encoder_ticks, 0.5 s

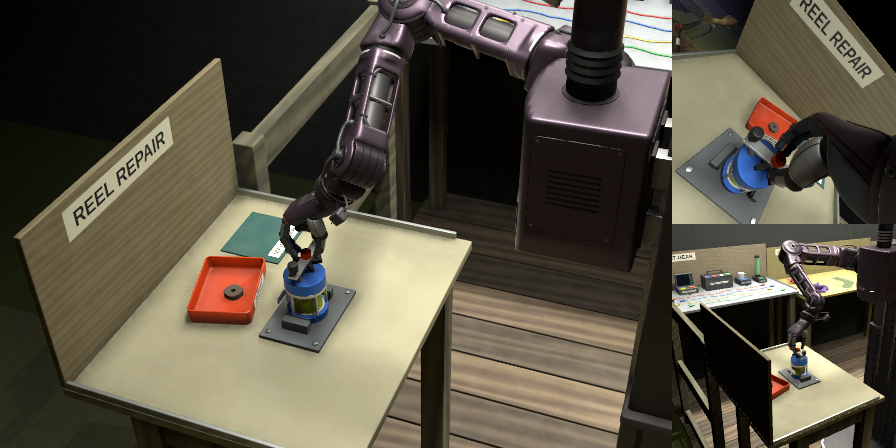R joints 102 18 -130 115 43 -62 116, 473 -10 132, -1 0 -100, 100 5 -1, 23, tips 13 21 105, 20 57 105, 5 57 106, -8 34 54, -17 32 48. Torso joints 756. Base. Camera -99 1067 1075, 35 -73 -59, -92 -39 -6
3209,2248,572,3361,2537,1341,3364,23,13,21,105,20,57,105,5,57,106,-8,34,54,-17,32,48,756,0,0,2048

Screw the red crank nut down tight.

3264,2326,466,3263,2687,1899,2622,14,12,26,105,20,53,105,5,51,105,-9,34,56,-18,33,50,755,0,0,2048
